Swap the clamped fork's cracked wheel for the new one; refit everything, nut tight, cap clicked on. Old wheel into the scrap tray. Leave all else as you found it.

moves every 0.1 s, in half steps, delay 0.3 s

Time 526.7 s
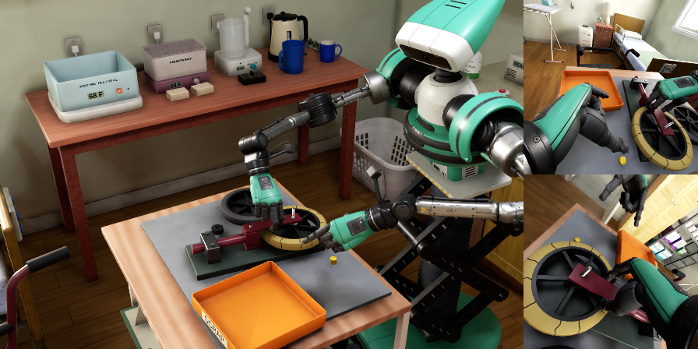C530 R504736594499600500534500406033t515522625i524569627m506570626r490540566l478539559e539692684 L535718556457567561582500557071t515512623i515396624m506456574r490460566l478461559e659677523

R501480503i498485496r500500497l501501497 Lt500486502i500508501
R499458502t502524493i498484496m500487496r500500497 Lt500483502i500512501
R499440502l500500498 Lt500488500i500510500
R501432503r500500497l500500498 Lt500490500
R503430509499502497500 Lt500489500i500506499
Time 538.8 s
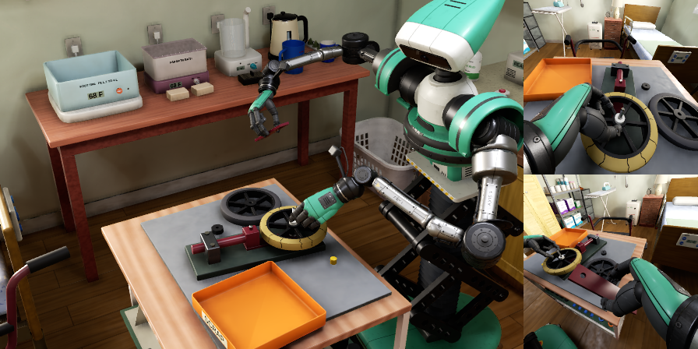C530 R503712686538577449420499440030t515524624i523569626m507569625r490542556l478542551e578670766 L522731595456577547574500568023t515480625i516427626m506456574r490460566l478461559e628715539

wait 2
L495508504
Rt504524493r500501499 L492516509
L490522512
L490520512t500497500i500502500
L490520512t500495499i500505499
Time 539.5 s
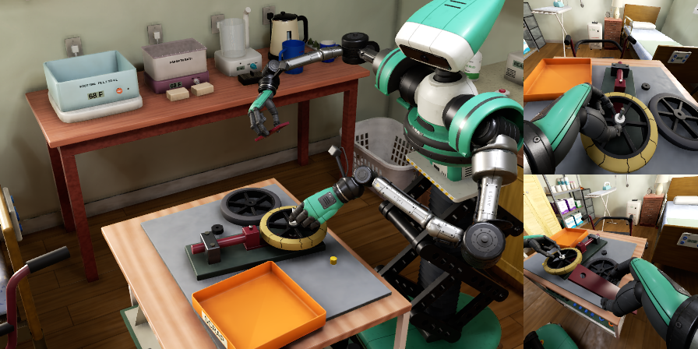C530 R503712687538577449420500440030t515524624i523569626m507569625r490542556l478542551e578670766 L521731595456577547574500568023t515480625i516427626m506456574r490460566l478461559e627715539

L492516509t500497500i500502500
L496508507t500499500
hold
L500500500
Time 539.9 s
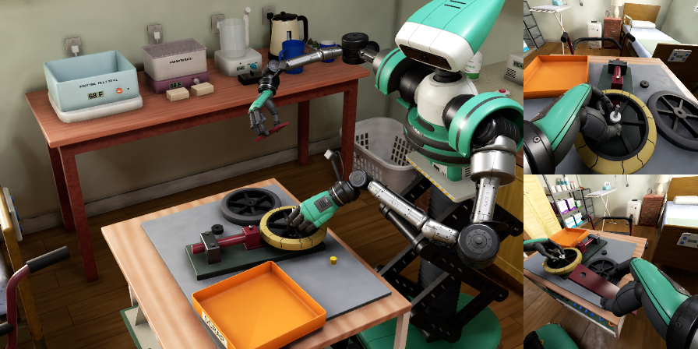C530 R503712687538577449420500440031t516523624i523569626m507569625r490543556l478542551e578670766 L519736598456577547574500568020t515478625i516429626m506456574r490460566l478461559e626718542

Lt500497500i500503500
Lt500495500i500506500
Lt500495500
Lt500495500i500506500
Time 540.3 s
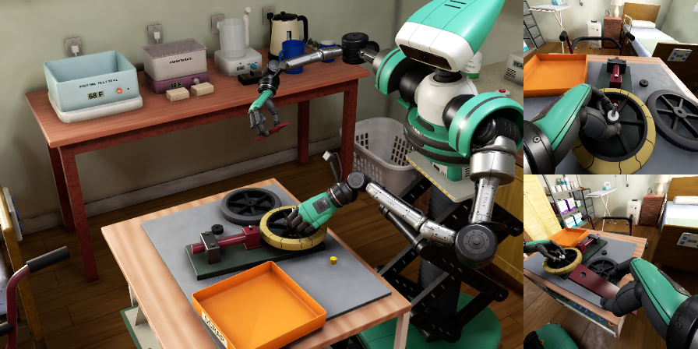C530 R503712687538577449420500440031t516523624i523569626m507569625r490543556l478542551e578670766 L518737599456577547574500568019t515477625i516429626m506456574r490460566l478461559e625719543

Lt500495500i500506500
Lt500495500i500506500
Lt500497499i500505499
Lt500492497i501509497m500500498r500500498l500500498
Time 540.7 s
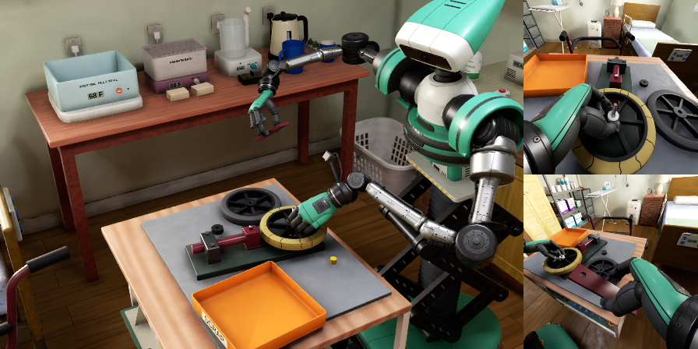C530 R503712687538577449420500440031t516523624i523569626m507569625r490543556l478542551e578670766 L518737599456577547574500568011t515472625i516435626m506456574r490460566l478461559e625719543

Lt501487496i502514495m500500497r500500497l501500497
Lt501487496
L502496501t501486496i502514495m500500497r500500497l501499497
L502478501m500500497r500500497
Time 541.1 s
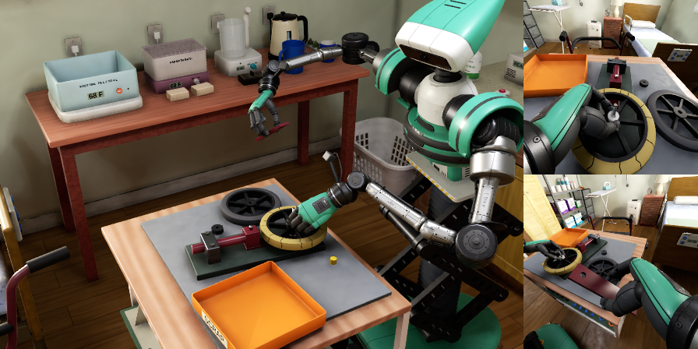C530 R503712686538577449420500440031t516523624i523569626m507569625r490543556l478542551e578670766 L518737599456577547574500568009t515471624i515437626m506456573r490460565l478461558e625719543

L502456501m500500497l500500498
L503438499i502514496m500500497r500500497l500500498
L503430499e478480490
L503432495m500500497r500499497l500499498e479478489
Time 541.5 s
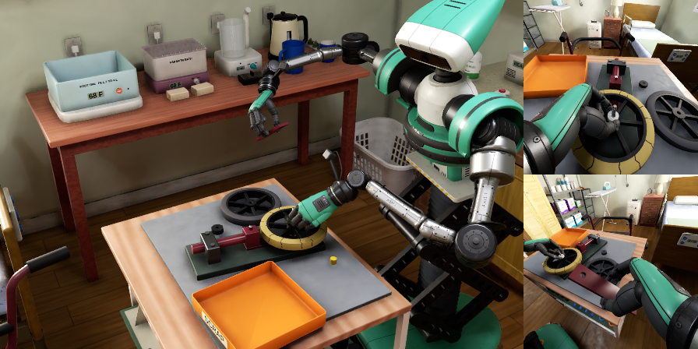C530 R503712686538577449420500440031t516523624i523569626m507569625r490543556l478542551e578670766 L518734599456577547574500568008t515470624i515437625m506456570r490460561l479460555e625718542

L507442483500496500500e490478486
L517476452500488500500m500500497l500499498e524484478
L527512422500480500500m500500497r499499498e557486468
L535538403500476500500
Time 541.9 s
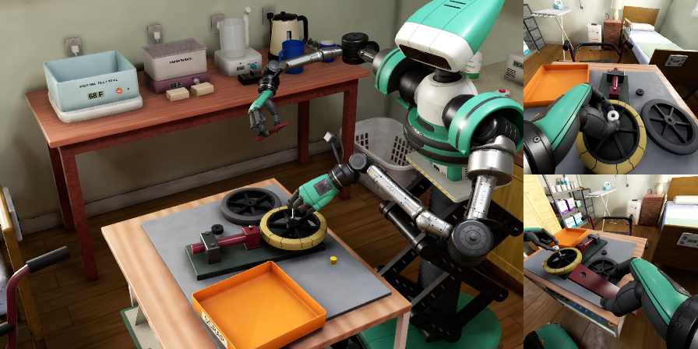C530 R503712687538577449420500440031t516523624i523569626m507569625r490543556l478542551e578670766 L519721598456577547573500568008t515470624i515437626m507456566r490459558l479459553e621715541

L534544400500476500500
L532552411500476500500m500499499r500498499
Rt502524493i499487496m499490497 L527556427500478500500
L517560449500486500500
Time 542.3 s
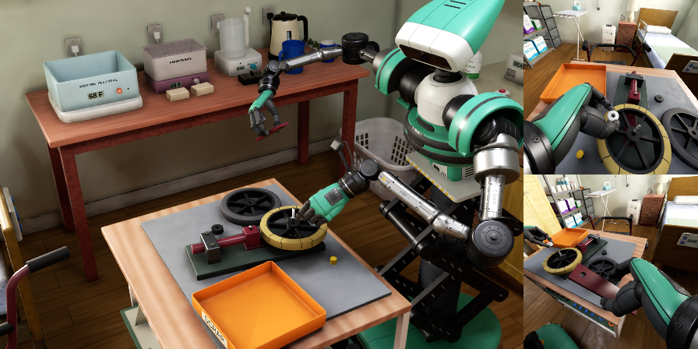C530 R503712686538577449420500440031t516523624i523569626m507569625r490543556l478542551e578670766 L524724582450576541563500577008t515470624i515437626m507456563r490459556l478459551e630712535

L509562468e528498497
L504566486e517506504
L503566495e511514509
L500562500e506518513
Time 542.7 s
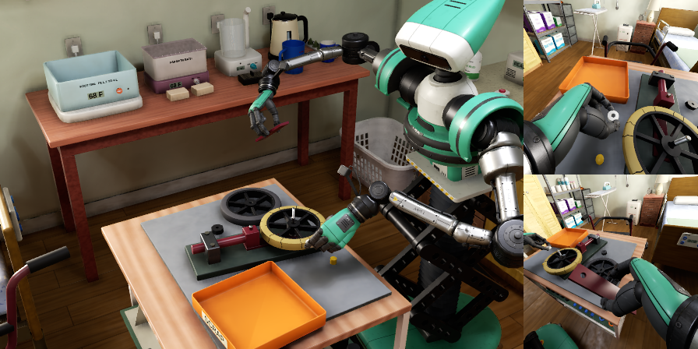C530 R503712687538577449420500440030t515523624i524568625m506569625r490543556l478542551e578670766 L528736568445576534553500585009t515470624i515437626m507455562r490457556l478459551e642709532

L500556500e504518512
L500536500e502512508
L502520501t500490498i502511497e501508506
Lt500497499i501504499e501502503
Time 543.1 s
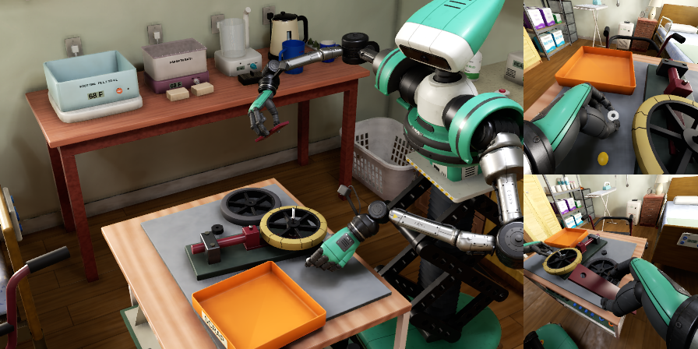C530 R503712687538577449420500440030t515523624i524568625m506569625r490543556l478542551e578670766 L529749567445576534553500585009t515470624i515437626m507455562r490457556l478459551e645711534

Lt500501500i500499500
Lt500501500
Rt504524493 Lt500501500i499498500
Lt500502500i499498500
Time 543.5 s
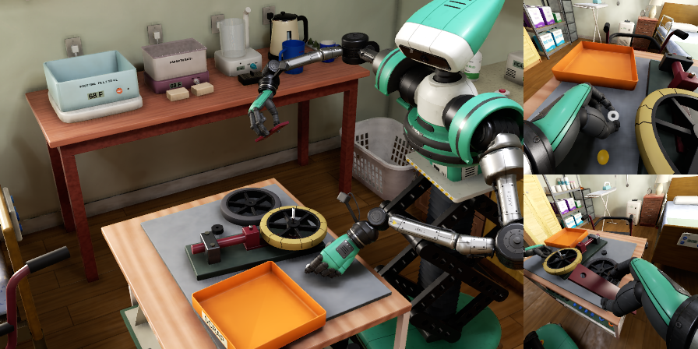C530 R503712686538577449420500440030t515523624i524568625m506569625r490543556l478542551e578670766 L529753567445576534553500585010t515471624i516437626m507455562r490457556l478459551e646713535

Lt500506500i500493500m500500502r500501501l500501501
Lt500505500i500495500r500501502l501502503
Lt500503500m500501507r500502506l500502505
Lm500500506r500501504
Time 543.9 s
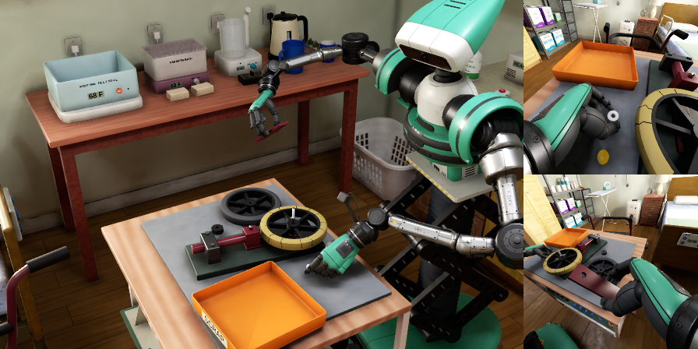C530 R503712686538577449420500440031t515523624i524569625m506569625r490543556l478542551e578670766 L529753567445577534553500585013t515473624i515434626m507455562r490457556l478459551e646713535

Lm500500506r500501506l500500502
Lm500500502r500501505l501500502
Lm500500502
Lm499500502
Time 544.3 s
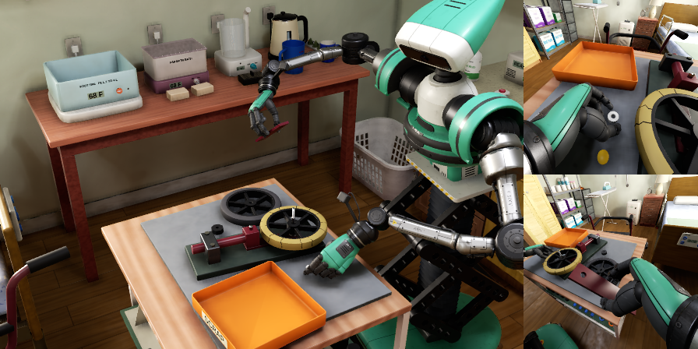C530 R503712687538577449420500440030t516523624i524569625m506569625r490543556l478542551e578670766 L529753567445576534553500585020t515477624i515429626m507456569r490459561l478461556e646713535

Lr500500501l500500502
L501496498t500502500i500499500m500500502
L504480498t500507500i500493499l500500502
L507456497t500509500i500492499m500500502
L508430498t500507500
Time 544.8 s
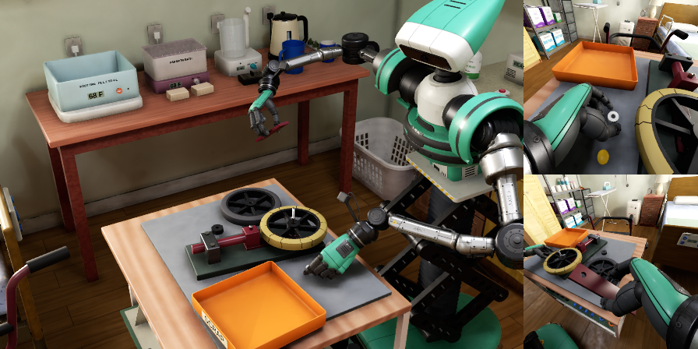C530 R503712687538577449420500440030t516523624i524569625m506569625r490543556l478542551e578670766 L529753567445576534553500585020t515477624i515429626m506456572r490460566l479461558e646713535

L508412498i500497500m500501501
L504418508498504499500e489470481
L499436516497508498500
L491454525495520497500
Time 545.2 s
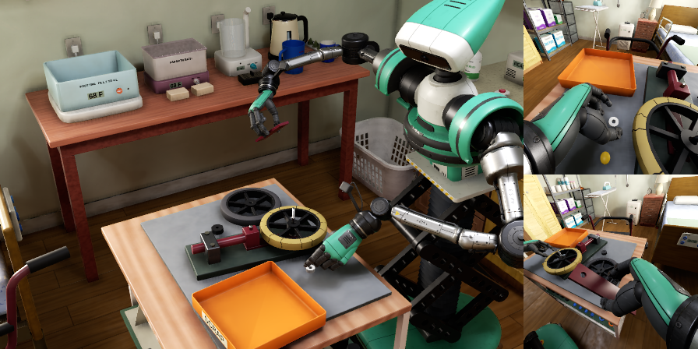C530 R503712686538577449420500440030t516523624i524569625m506569625r490543556l478542551e578670766 L530742566445576534553500585032t515485624i515421625m506456574r490460566l479461560e646710533

L486464529493532496500
L484472535493538493500
L482478538493538493500
L479480543493538493500
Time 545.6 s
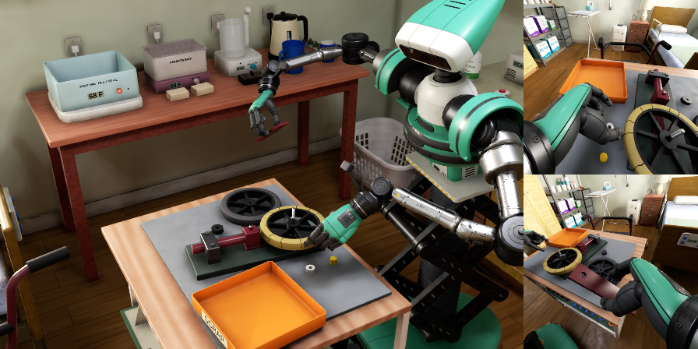C530 R503712687538577449420500440030t516523624i524569625m506569625r490543556l478542551e578670766 L529730570450578537561501579032t515486624i515421625m506457574r490460566l479461560e643705530

L479482543493538493500
L479482546493538493500
L479484546493536496500
L480492545493532496500
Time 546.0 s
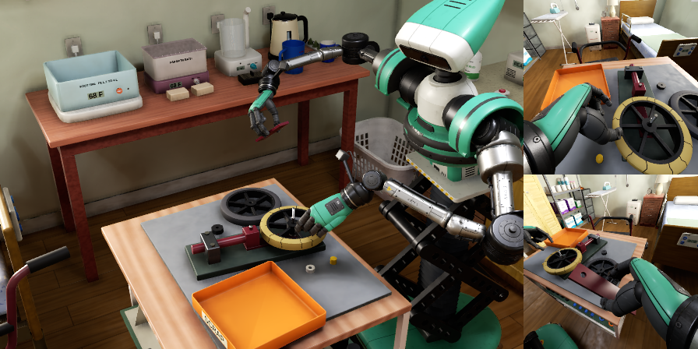C530 R503712686538577449420500440030t516523624i524569625m506569625r490543556l478542551e578670766 L526726579465583544580502560032t515486624i515421625m506457574r490460566l479461560e637704530

L483506541495526497500
L485528538497514498500e471510515
L485544533
L490544527
